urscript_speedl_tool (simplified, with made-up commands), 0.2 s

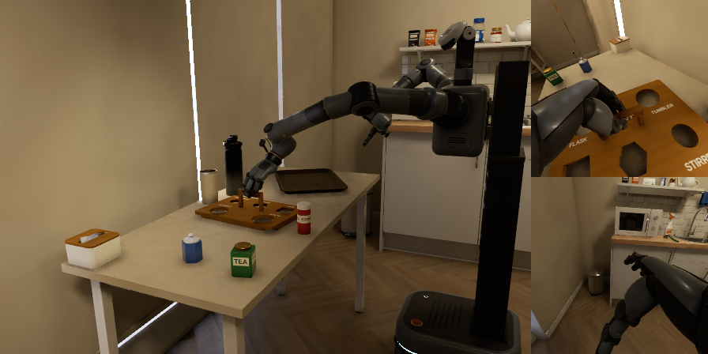R 535 352 2202, -30 78 55, 66 -25 71, 96, tips 17 -36 107, 32 130 106, 6 131 108, -20 131 104. L -69 430 1544, -32 92 22, 55 -1 83, 8, tips 16 -37 123, 25 -62 125, 6 -62 124, -13 -40 63. Base. Camera 1269, -1 24 97, 100 3 0

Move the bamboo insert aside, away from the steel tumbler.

right: speedl(in_tool([0.001, -0.003, 0.001, 0.00, 0.00, 0.00]), a=5)
right: rq_move(1)
right: set_thumb([0.000, 0.000, 0.000])
right: set_index([0.000, 0.000, 0.000])
right: set_middle([0.000, 0.000, 0.000])
right: set_ring([0.000, 0.000, 0.000])
left: speedl(in_tool([0.039, 0.024, -0.136, 0.05, -0.02, -0.02]), a=5)
left: rq_move(255)
left: set_thumb([0.000, 0.000, 0.000])
left: set_index([0.000, 0.000, 0.000])
left: set_middle([0.000, 0.000, 0.000])
left: set_ring([0.000, 0.000, -0.005])
set_base([0.000, 0.000, 0.00])
